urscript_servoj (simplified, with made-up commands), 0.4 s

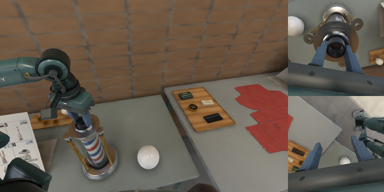R joints -1 140 5 125 -45 66 123, 330 -310 431, -1 0 -100, -100 9 1, 64. L joints 88 89 -87 136 -89 90 52, 296 330 306, 1 0 -100, -7 100 0, 37. Torso joints 454. Base. Head 22 41. Camera 107 32 670, 70 28 -66, 38 -93 0
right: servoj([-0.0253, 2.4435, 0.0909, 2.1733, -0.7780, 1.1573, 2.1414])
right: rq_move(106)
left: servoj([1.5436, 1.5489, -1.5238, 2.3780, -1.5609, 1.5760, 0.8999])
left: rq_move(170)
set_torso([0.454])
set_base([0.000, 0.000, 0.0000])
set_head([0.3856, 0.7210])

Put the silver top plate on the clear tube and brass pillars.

right: servoj([-0.0273, 2.4439, 0.0916, 2.1721, -0.7779, 1.1570, 2.1411])
left: servoj([1.5182, 1.5493, -1.5405, 2.3824, -1.5987, 1.5452, 0.9038])
left: rq_move(185)
